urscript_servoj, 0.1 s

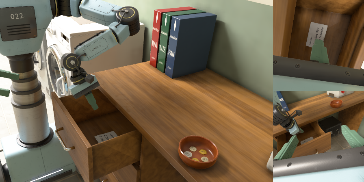R joints 18 29 -10 124 -101 65 -33, 430 -100 942, 39 88 -27, 92 -38 8, 110. L joints 87 35 -116 121 52 -87 93, 398 193 748, 34 30 -89, 2 -95 -31, 0. Torso joints 185. Camera 1209 -158 1340, -71 49 -50, 54 84 6
servoj([0.3108, 0.5140, -0.1731, 2.1691, -1.7549, 1.1324, -0.5736]) # right
rq_move(0) # right
servoj([1.5169, 0.6089, -2.0319, 2.1068, 0.9130, -1.5102, 1.6158]) # left
rq_move(255) # left
set_torso([0.185])

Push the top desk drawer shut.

servoj([0.3068, 0.5139, -0.1727, 2.1670, -1.7540, 1.1306, -0.5788]) # right
servoj([1.5492, 0.4341, -1.9879, 2.0562, 1.0361, -1.6598, 1.6391]) # left
set_torso([0.186])
